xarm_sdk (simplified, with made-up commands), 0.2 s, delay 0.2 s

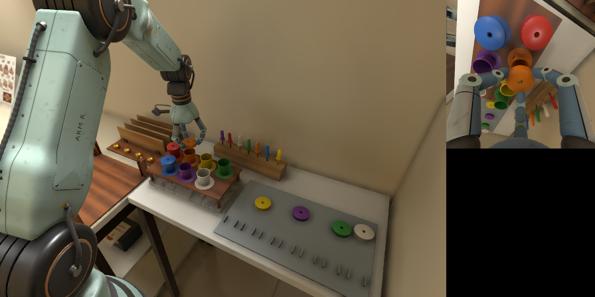R 456 228 156, 0 -1 -100, 99 10 0, 43, tips 0 -29 146, 25 15 146, -26 15 146. Base. Camera 11 -340 644, 59 55 -60, 65 -76 -5
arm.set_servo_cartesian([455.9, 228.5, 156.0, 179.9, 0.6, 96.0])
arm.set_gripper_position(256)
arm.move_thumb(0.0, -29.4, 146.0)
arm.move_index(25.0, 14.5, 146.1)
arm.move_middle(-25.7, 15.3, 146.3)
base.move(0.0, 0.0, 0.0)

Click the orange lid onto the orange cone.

arm.set_servo_cartesian([454.2, 233.7, 155.8, 179.9, 0.1, 96.1])
arm.set_gripper_position(167)
arm.move_thumb(0.0, -8.2, 136.7)
arm.move_index(-0.5, -0.5, 132.5)
arm.move_middle(0.3, -1.7, 131.3)
base.move(0.0, -0.1, 0.0)
